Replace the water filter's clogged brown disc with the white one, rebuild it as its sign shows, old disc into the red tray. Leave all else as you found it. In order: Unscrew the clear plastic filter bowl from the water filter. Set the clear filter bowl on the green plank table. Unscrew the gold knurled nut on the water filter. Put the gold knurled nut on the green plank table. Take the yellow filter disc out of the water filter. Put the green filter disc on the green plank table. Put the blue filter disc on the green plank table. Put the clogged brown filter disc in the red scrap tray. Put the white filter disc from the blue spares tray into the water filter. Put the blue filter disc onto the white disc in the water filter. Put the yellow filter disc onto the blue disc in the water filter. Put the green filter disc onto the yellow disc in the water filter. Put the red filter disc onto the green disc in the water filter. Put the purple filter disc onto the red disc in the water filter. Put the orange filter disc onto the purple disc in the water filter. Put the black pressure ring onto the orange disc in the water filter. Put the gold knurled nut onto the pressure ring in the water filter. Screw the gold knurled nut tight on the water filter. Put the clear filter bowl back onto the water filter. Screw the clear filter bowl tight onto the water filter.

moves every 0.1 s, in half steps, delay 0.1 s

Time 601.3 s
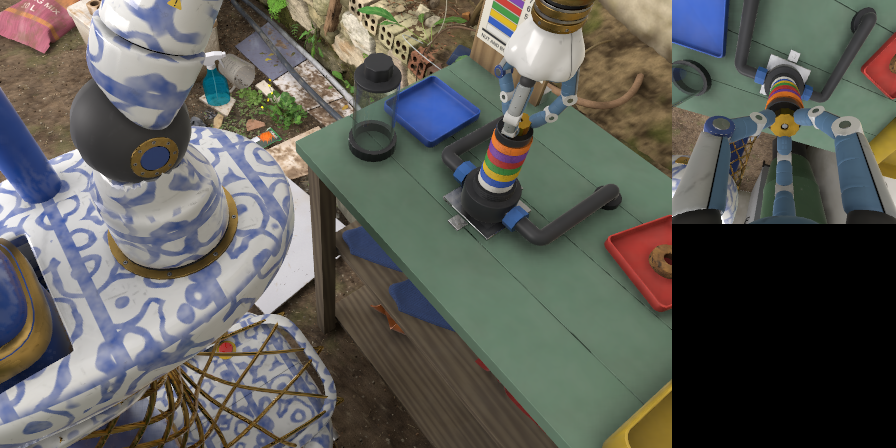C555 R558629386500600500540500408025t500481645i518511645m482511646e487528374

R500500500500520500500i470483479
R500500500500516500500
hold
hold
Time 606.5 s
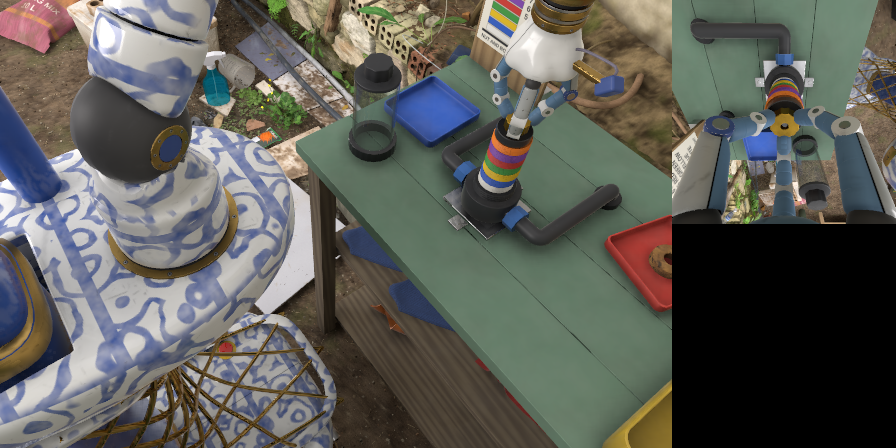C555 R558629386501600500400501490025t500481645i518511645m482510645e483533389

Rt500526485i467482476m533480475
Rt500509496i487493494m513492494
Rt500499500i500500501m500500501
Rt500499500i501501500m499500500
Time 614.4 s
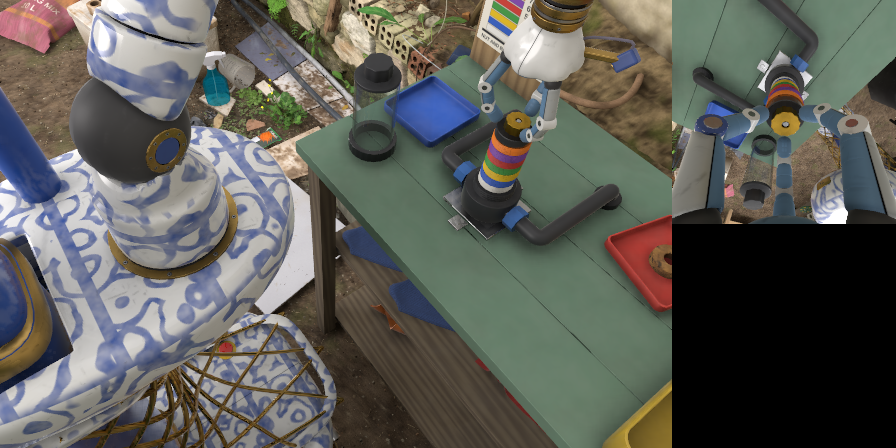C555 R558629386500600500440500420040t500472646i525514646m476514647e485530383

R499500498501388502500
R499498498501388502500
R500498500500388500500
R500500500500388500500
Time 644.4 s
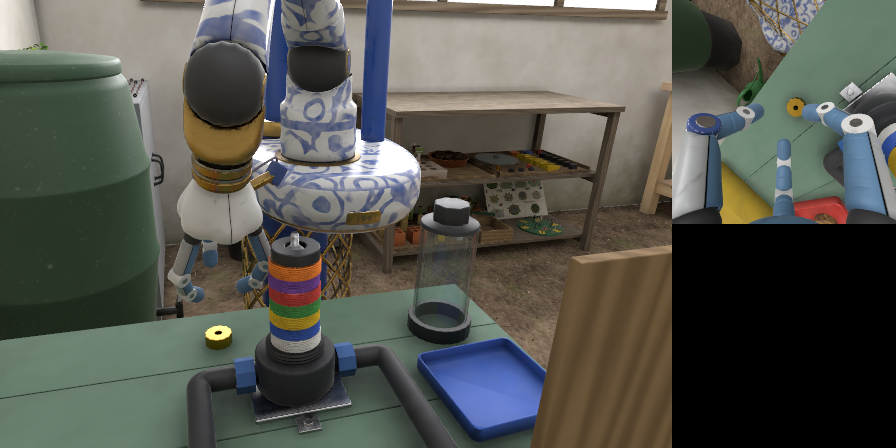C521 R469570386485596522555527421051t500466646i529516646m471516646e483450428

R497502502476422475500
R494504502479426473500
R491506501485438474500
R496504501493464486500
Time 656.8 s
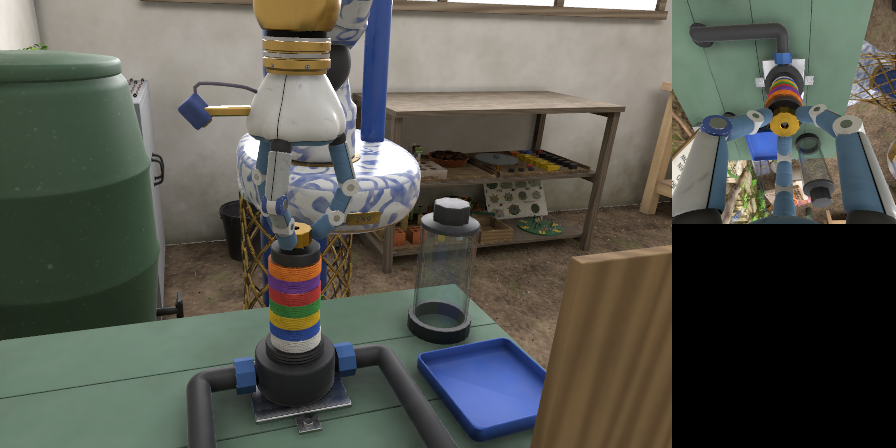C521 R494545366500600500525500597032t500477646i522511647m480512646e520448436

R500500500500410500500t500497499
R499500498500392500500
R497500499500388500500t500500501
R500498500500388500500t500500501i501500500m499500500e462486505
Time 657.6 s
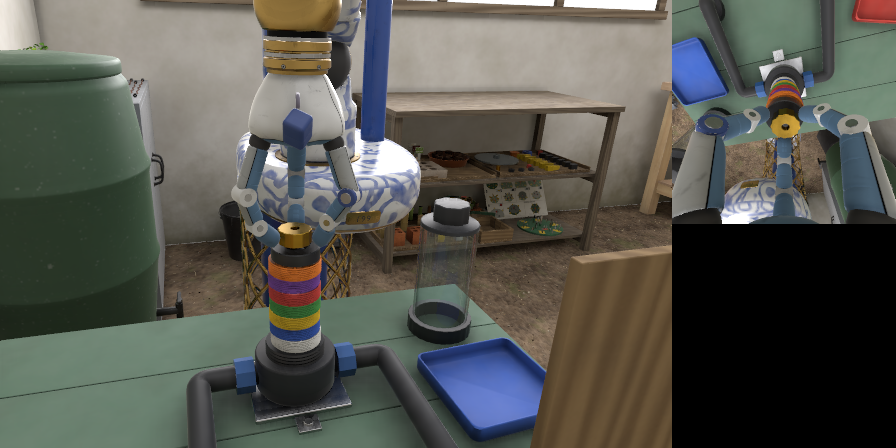C521 R495545366500600500403500523040t500472646i525514646m476514646e508444437

R498500501500388500500m499500500
R500500500500390500500t500499500
R500498500500388500500
R500498500500388500500
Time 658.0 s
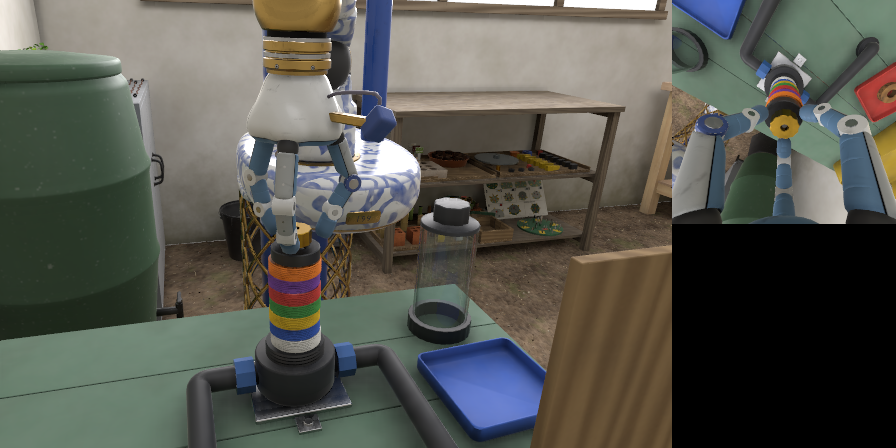C521 R494545366500600500418500443041t500471647i525514647m475514646e503443437

R498500501503388501500
R500500500503390501500
R500500500500388500500
R500500500500388500500
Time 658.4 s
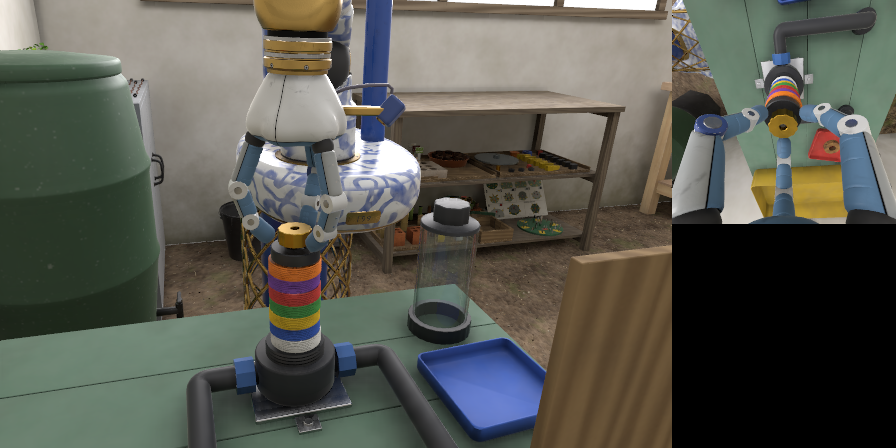C521 R494545366500600500489500401041t500471647i525514647m475514646e498442437

R500498500502388499500
R499500498502388499500
R498500501500388500500
R500500500501390502500
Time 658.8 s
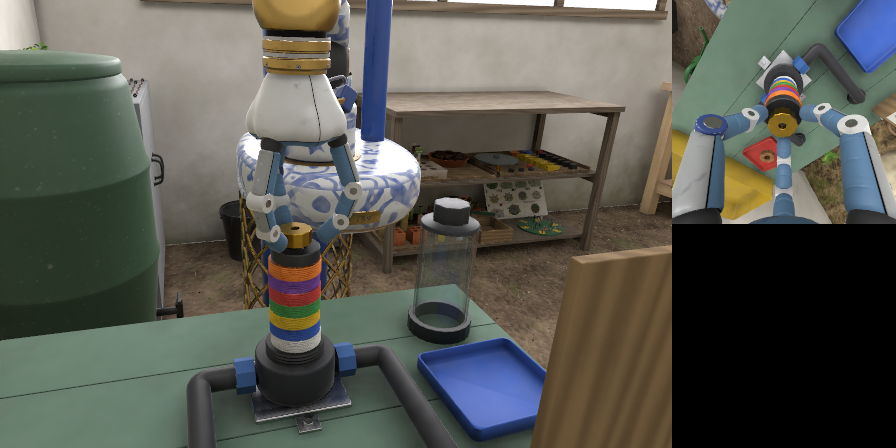C521 R494545366500600500567500426041t500471647i525514647m475514646e493442437

R500498500501388502500
R500500500502388499500
R500500500502390499500
R500500500500388500500
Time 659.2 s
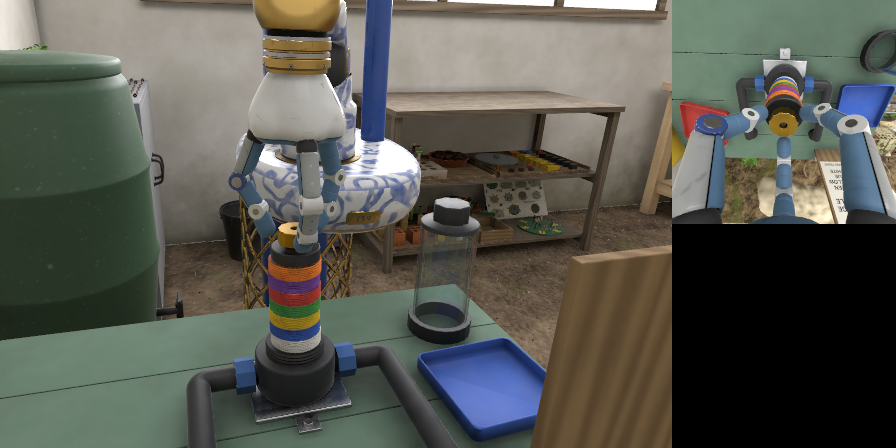C521 R494544366500600500600500501041t500471647i525514647m475514646e488443437

R500500500500388500500
R500500500501390502500
R500500500501390502500
R500498500502388499500
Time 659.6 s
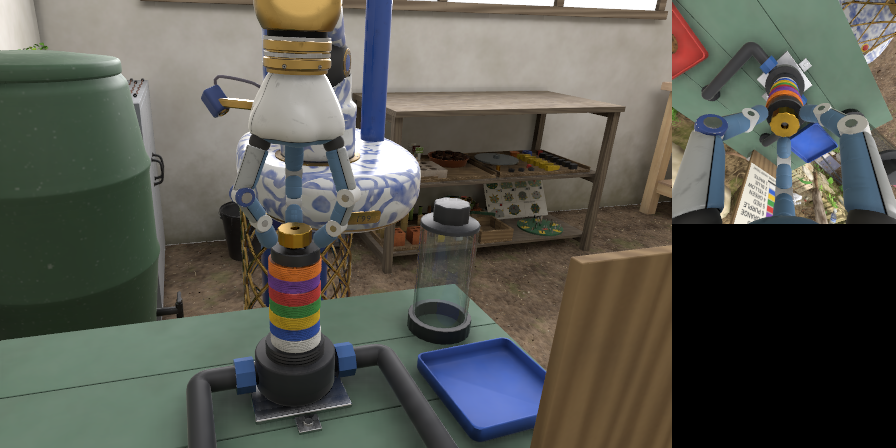C521 R494545366499600500566500575041t500471647i525514647m475514646e483443437

R498498501502388499500
R498500501500388500500
R500502500500396500500e457514498
R500500500500436500500
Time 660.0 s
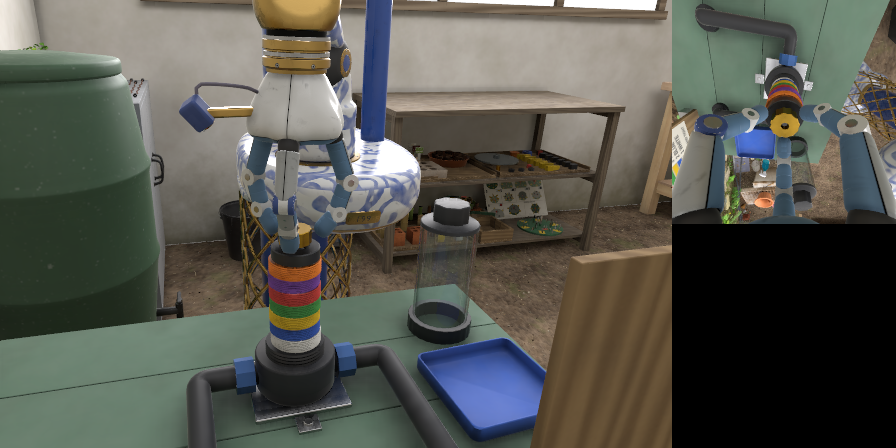C521 R494544366500600500484500599041t500471647i525514647m475514646e476445437

R497498499500476500500
hold
R502500499
Rt500503500i497499500m502499500e492504498
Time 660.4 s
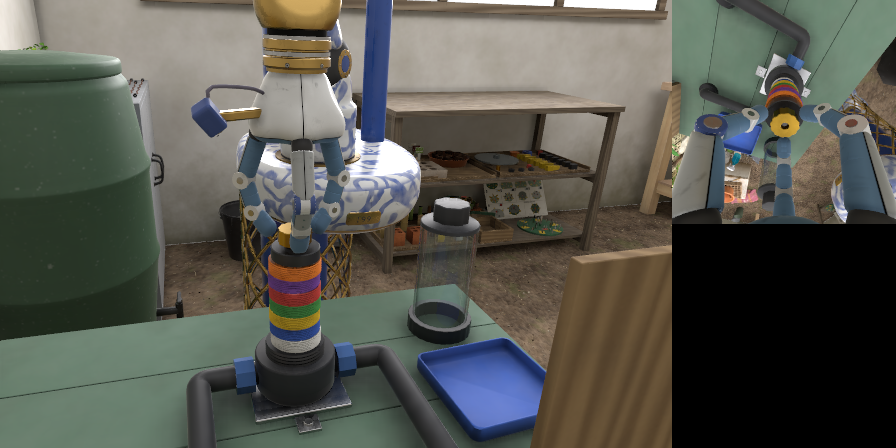C521 R494544366500600500479500598041t500471647i525514647m475514646e475446437

R500500500500496500500t500509500i492496500m507496500e481508496
R498500501500490500500t500505500i497499500m503498500e476510497
Rt500507497i490494496m509495496e483506497
Rt500514493i481489489m519489490
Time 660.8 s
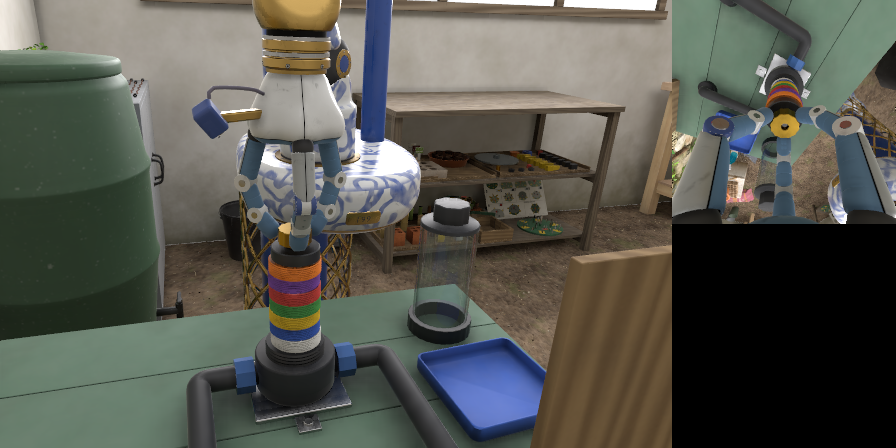C521 R494544366500600500475500597030t500478646i520512646m479512646e471447436

Rt500517492i478487488m522488488
R502498499500508500500
R502498499500546500500e497502499
R500498500499590498500i478488488m521487489
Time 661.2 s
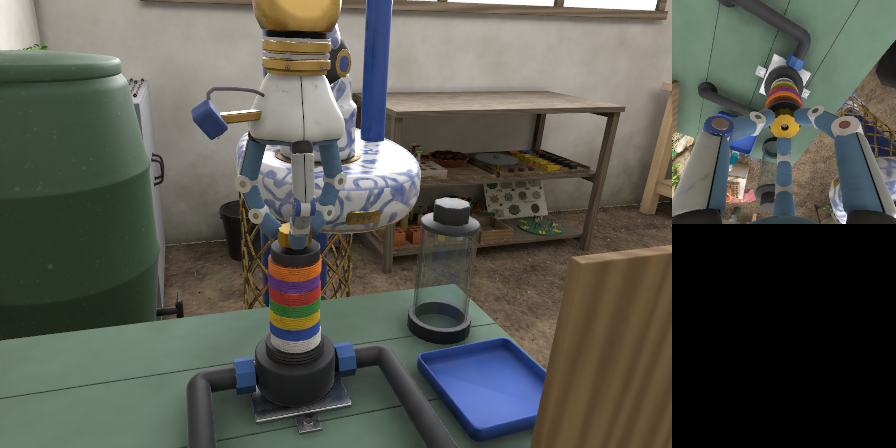C521 R494545366500600500490500599026t500480645i519510646m482512645e470448436

R500498500499608498500t500516492i476487486m521486487
R502498499500612500500t500518491i474486484m524484485
R502498499498614501500t500521489i471485481m527483482
R502498499498614501500
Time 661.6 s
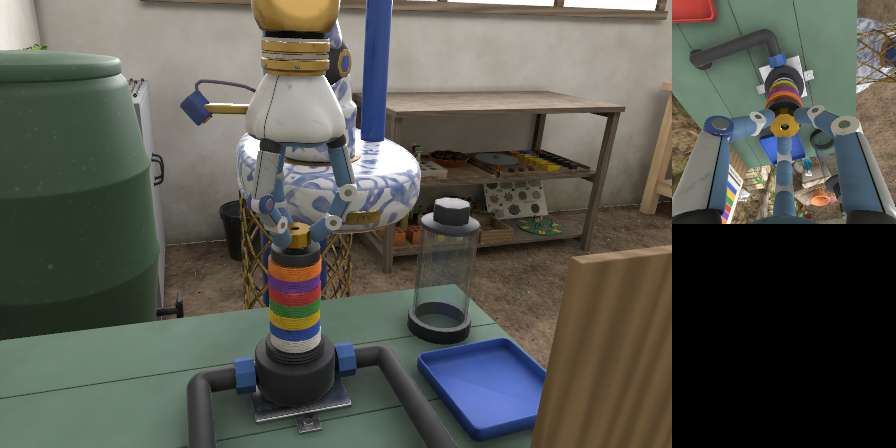C521 R494545366500600500566500575026t500480645i519510646m482511645e476445437

R502498499497614499500
R502498499499612498500m526484483
R502498499500612500500
R502498499500614500500
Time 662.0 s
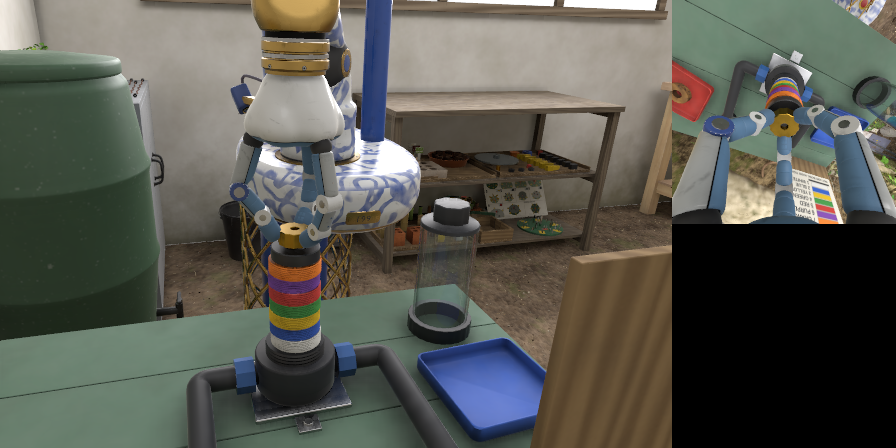C521 R494545366500600500600500499025t500480645i519510646m482511645e482444437

R502498499498614501500
R502498499498614501500
R502498499497612499500
R502498499497612499500i470487481m526484483
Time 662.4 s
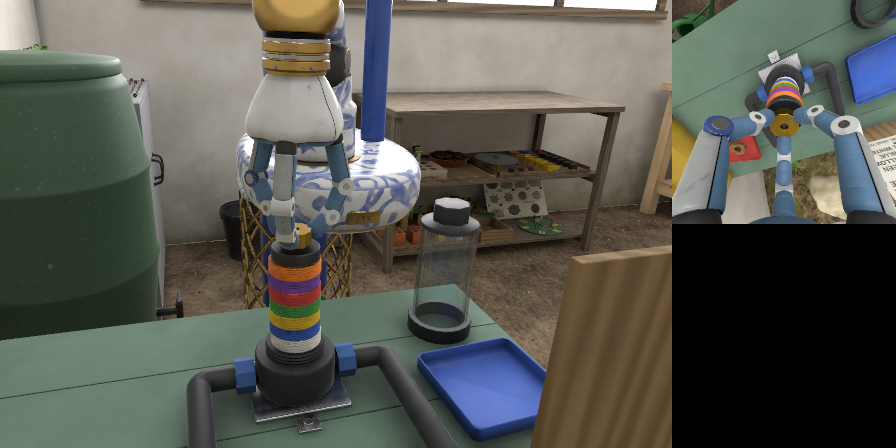C521 R494545366500600500565500424025t500479645i519509646m482510645e488443437

R502498499500612500500
R502498499500614500500
R502498499498614501500
R502498499498612501500
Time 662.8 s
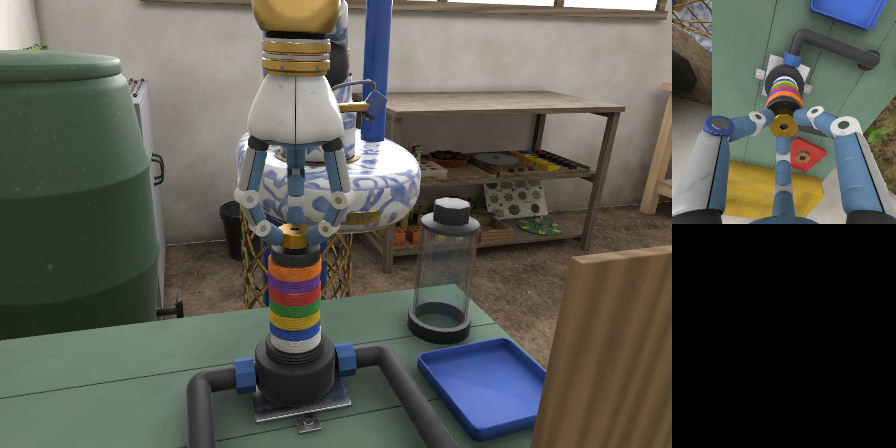C521 R494545366500600500486500401025t500480645i517510645m481510646e493442437

R501498497498614501500
R500496500497612499500i473485482m528484481
R500496500497612499500
R500498500500612500500
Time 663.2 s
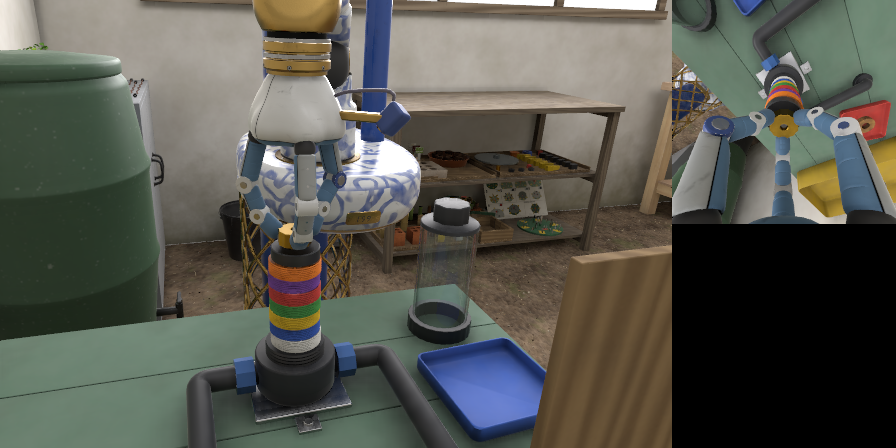C521 R494545366500600500416500446025t500480645i517511645m481510646e498442437

R500498500500612500500
R500498500500614500500
R501498502498614501500
R503496501498614501500
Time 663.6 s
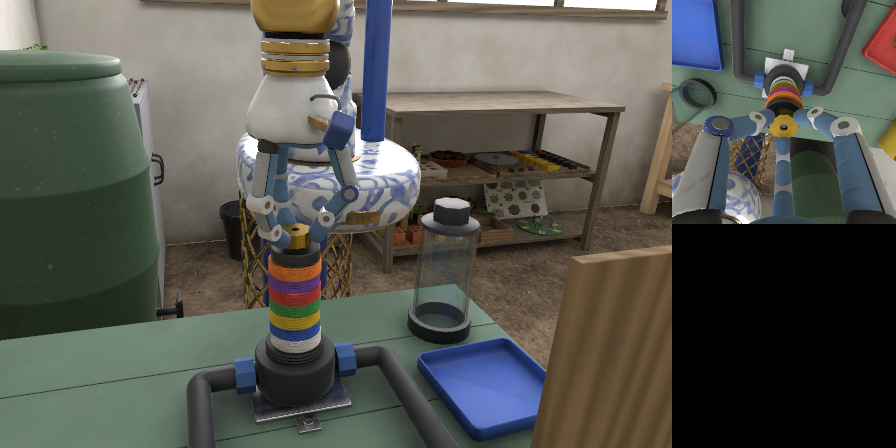C521 R494545366500600500404500527025t500480645i517511645m481510646e503443437

R503496501500612500500
R503498501500612500500
R503498501498612501500
R503498501498610501500
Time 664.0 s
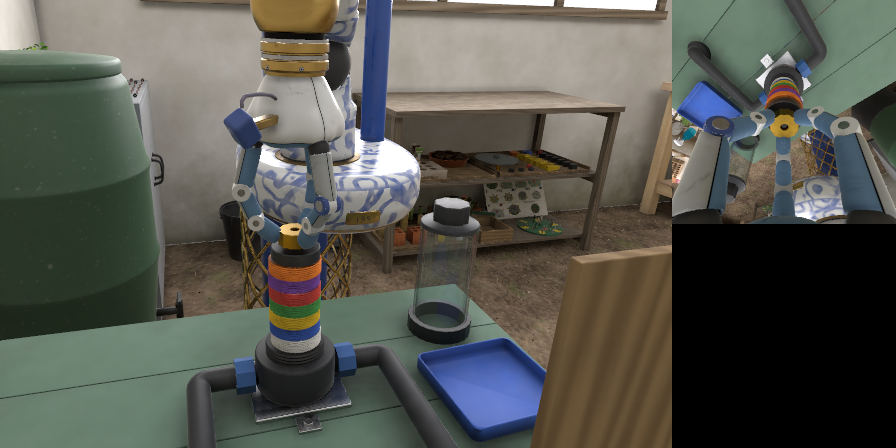C521 R494545366500600500456500590025t500480645i518511646m481510646e508444436

R503498501500594500500
R503498501500576500500
R504498502500568500500e539514497
R504498502500548500500e551520496
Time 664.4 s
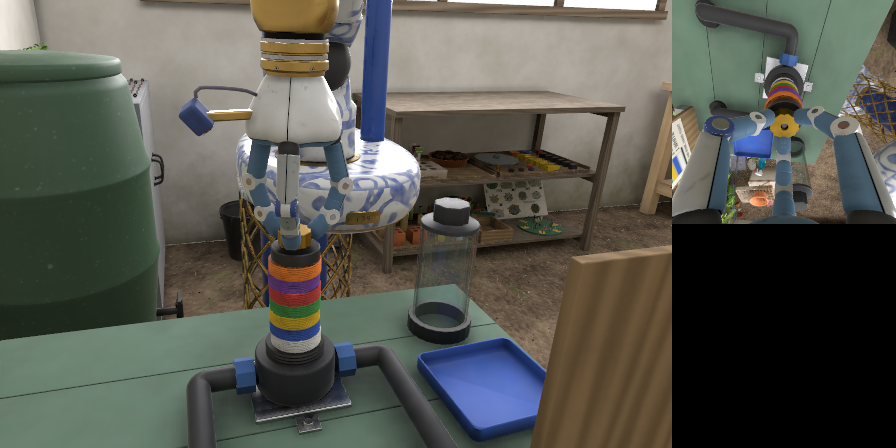C521 R494545366500600500518500598025t500480645i518510646m481510646e515446436

R506496501500522500500i472485481m528485481
hold
hold
Rt500515493i479489488m520489488
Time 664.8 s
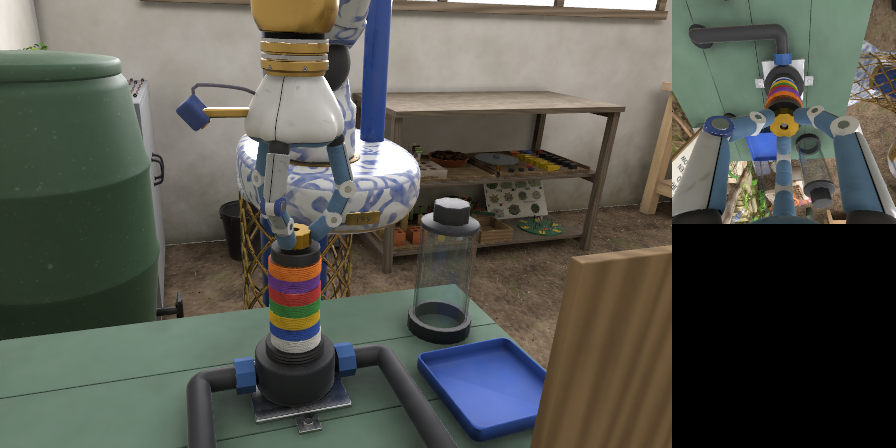C521 R494545366500600500528500596026t500479645i519510646m482510646e519448436

Rt500504498i493497497m506496497
Rt500499500i500501500m499500500
R503498501t500499500i501501500m499501500
Rt500499500m498501500
Rt500498500i500501500m498501500
R501500502500498500500t500496500i503503499m496502500
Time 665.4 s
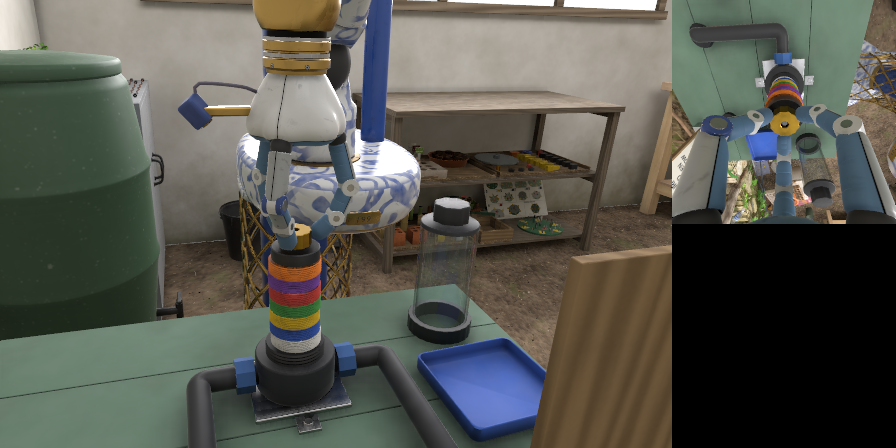C521 R494545366500600500527500596031t500477646i522511647m480511646e519448436

Rt500494500i504503499m496503500
R500500500t500496501i504503500m496502501
Ri502502501
Ri500501501m498501501
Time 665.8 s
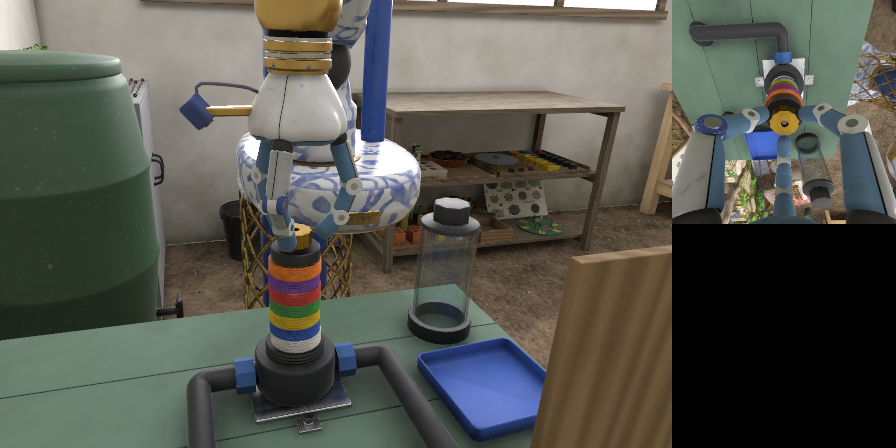C521 R494545366500600500527500596041t500471647i526514646m476514646e519448436

hold
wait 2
R500500500500490500500e507502500
R500500500500448500500e504502499
R500500500500408500500
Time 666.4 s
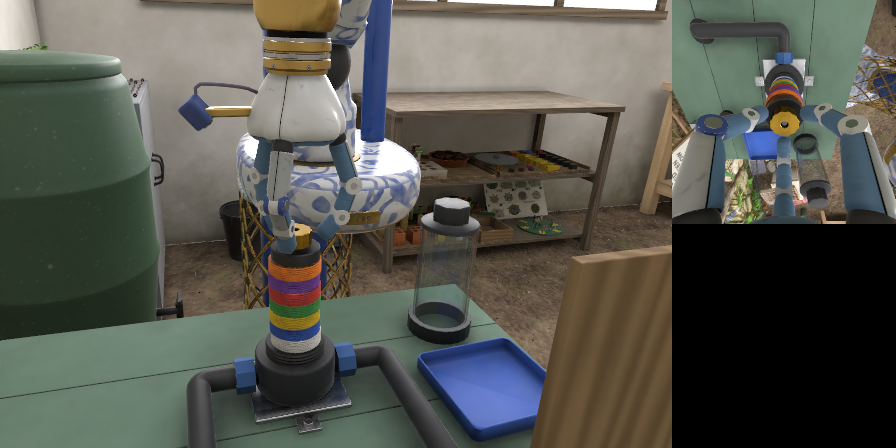C521 R495545366500600500511500599042t500471647i525515647m475514647e519448436

R498498501500392500500
R498498501500388500500
R500498500500388500500
R499500498500388500500
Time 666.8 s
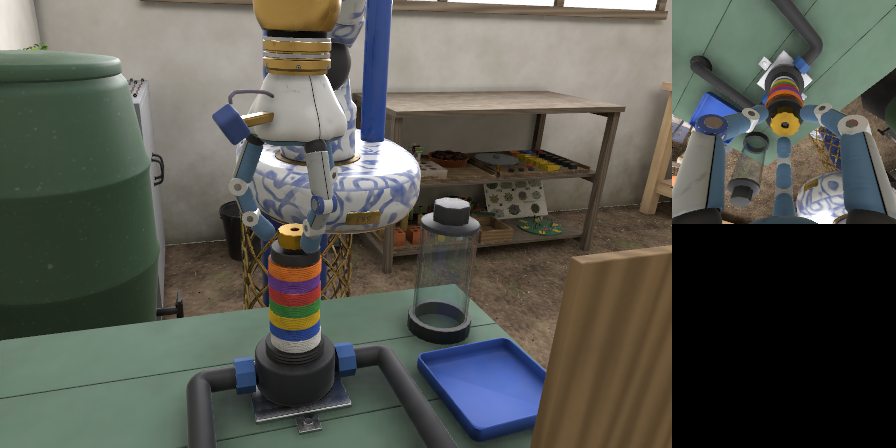C521 R494545366500600500434500575042t500471647i525515647m475514647e513446436

R499500498500388500500
R500500500502386499500
R500498500500388500500
R500498500500388500500
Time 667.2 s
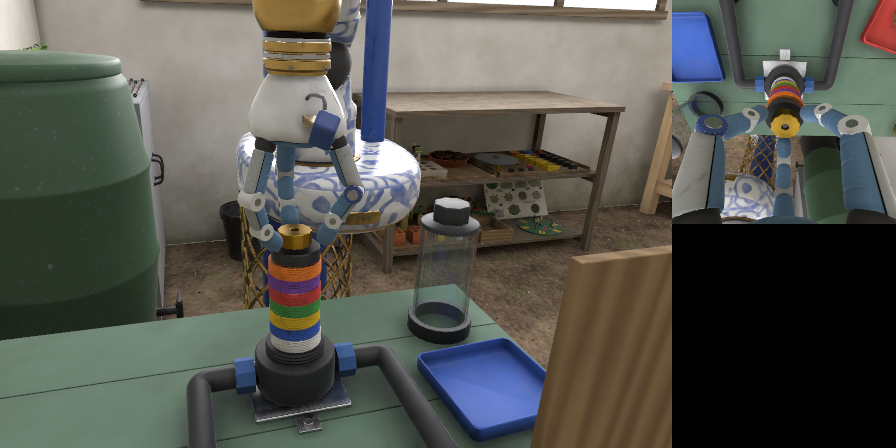C521 R494545366500600500400500500042t500471647i525515647m475514647e507444437

R498500501501388502500
R498500501501388502500
R500500500502388499500
R500500500502390499500
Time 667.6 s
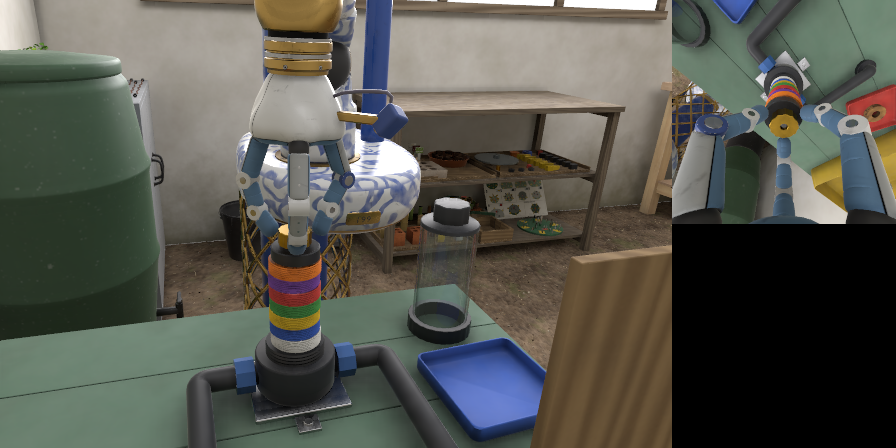C521 R494545366500600500434500425042t500471647i525515647m475514647e502443437

R499500498502390499500
R500500500502388499500
R500500500500388500500
R500500500500388500500
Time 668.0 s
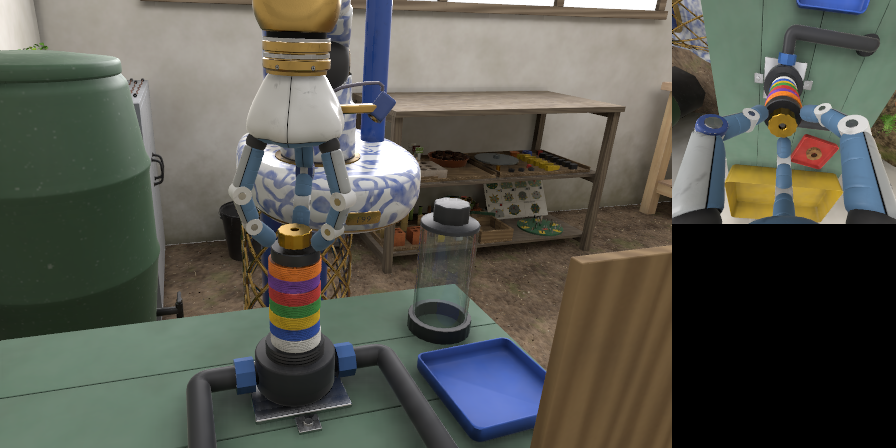C521 R494545366500600500512500401042t500471647i525515647m475514647e497443437

R500498500501388502500
R498498501501388502500
R500500500502388499500
R500500500502390499500
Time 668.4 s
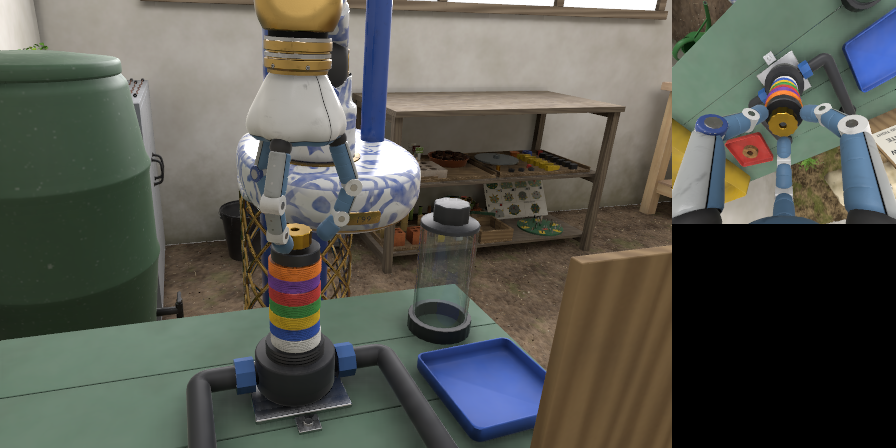C521 R494545366500600500582500443042t500471647i525515647m475514647e492443437

R500500500500390500500
R498500501500388500500
R500500500501388502500
R500500500501390502500
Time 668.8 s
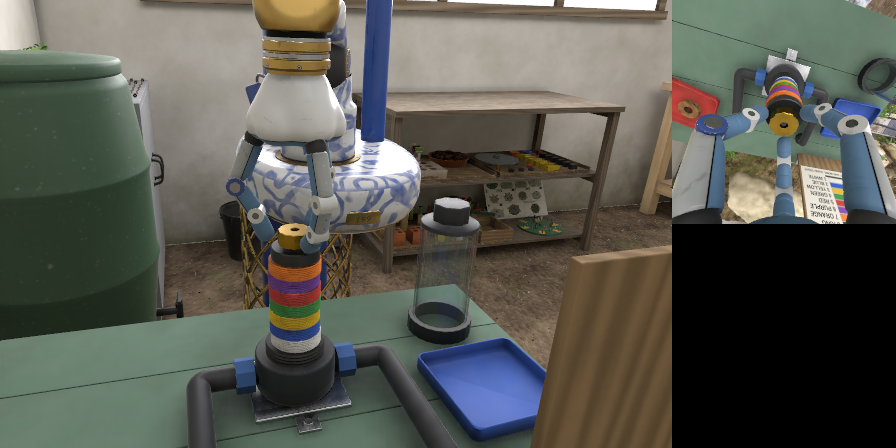C521 R494545366500600500597500523042t500471647i525515647m475514647e487443437

R500500500502388499500
R500500500502388499500
R500500500500388500500
R500500500500388500500
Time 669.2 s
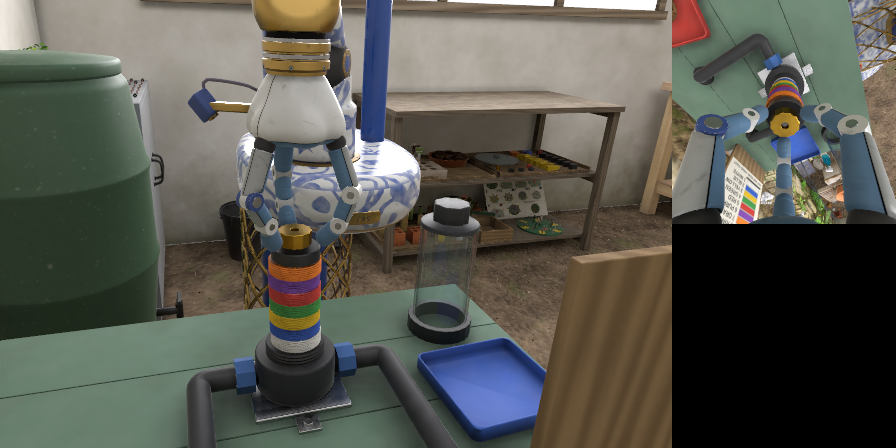C521 R494545366500600500547500588042t500471647i525515647m475514647e482444437

R498500501501388502500
R500500500501398502500e453514496
R500500500500440500500
hold
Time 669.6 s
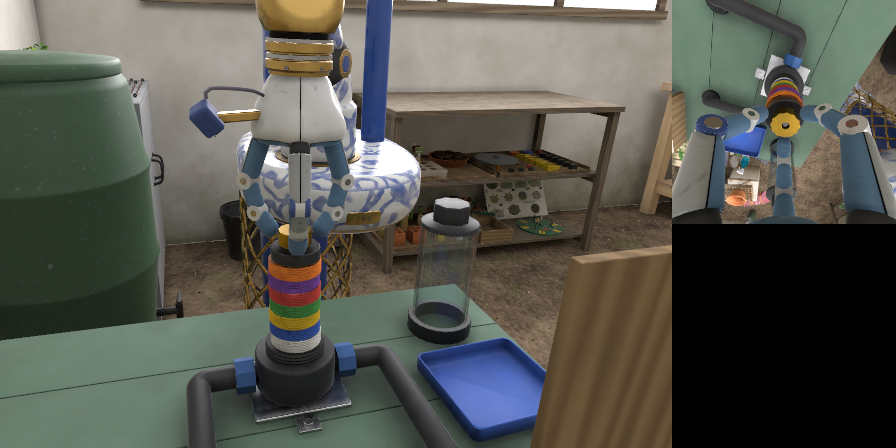C521 R494545366500600500481500598042t500471647i525515647m475514647e475446436

R502500499500498500500
hold
Rt500504500i497498500m503498500
R499500503502494499500t500510500i492495500m508495500e482506498
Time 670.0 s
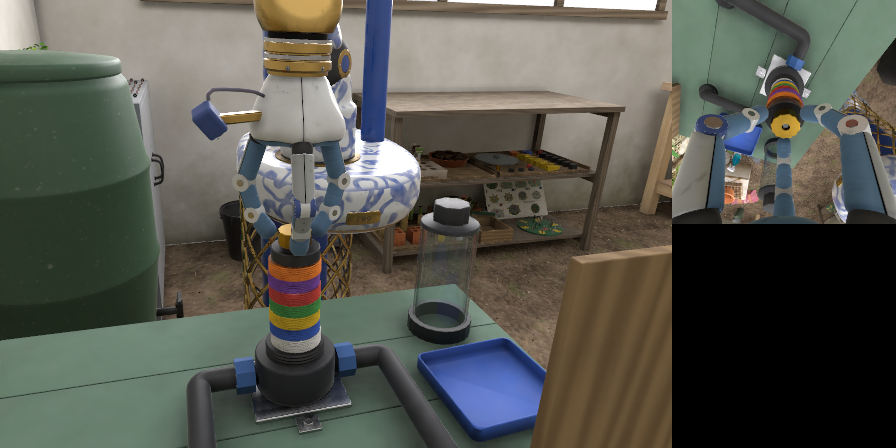C521 R494545366500600500480500598041t500472647i525515647m475514647e475446436

R501500502500490500500t500504499i496497499m504498499e472510498
R497500499500494500500t500511496i486491494m515492494
Rt500503499i497498499m503499499
Rt500512496i486492494m515492494
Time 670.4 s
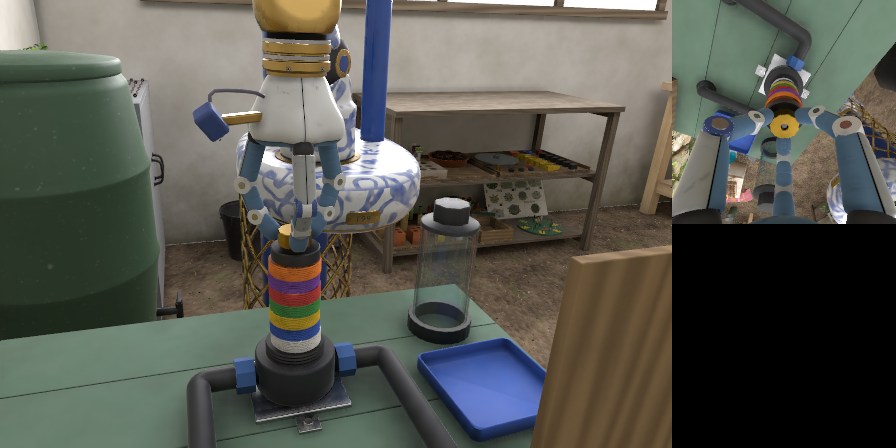C521 R494545366500600500475500597028t500479646i519511646m480511646e471448436

R500498500500510500500t500520491i476486486m524486486e496502501
R500498500499552498500t500524487i470483480m530483480e498500501
R500498500497592499500
R500498500498610501500m529482480
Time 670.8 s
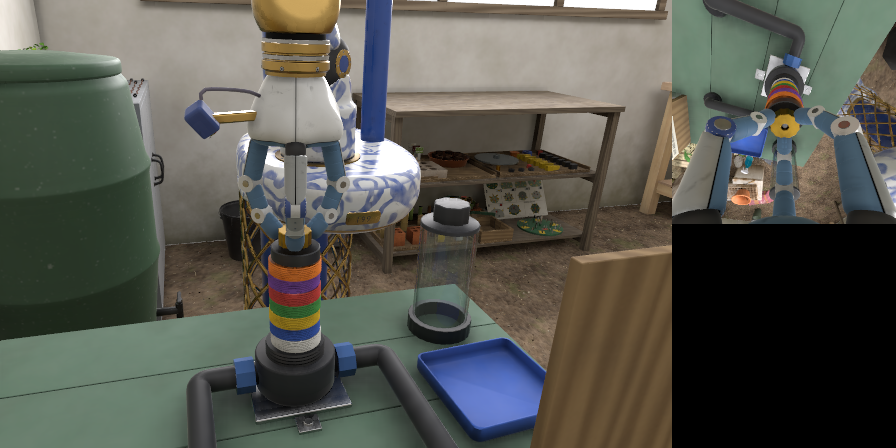C521 R494545366500600500511500599025t500481646i519511646m482511646e472447436

R500498500500612500500
R500498500499612498500
R503498501498612501500
R503498501498614501500
